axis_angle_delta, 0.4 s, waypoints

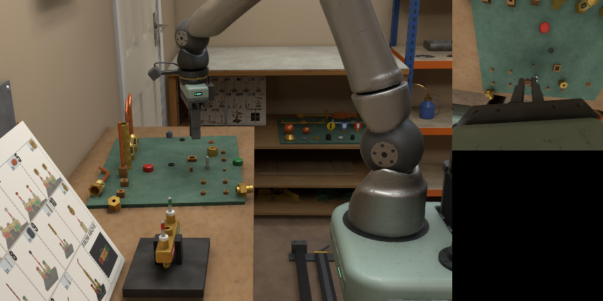R 438 -234 115, 1 0 -100, 27 -96 0, 13. Base. Camera 291 1065 549, 5 -94 -35, -100 -5 -2

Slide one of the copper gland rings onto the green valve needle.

position: 0.5 16.1 3.5; rotation: 0.82 0.56 0.09 0.3; gripper: 0.0
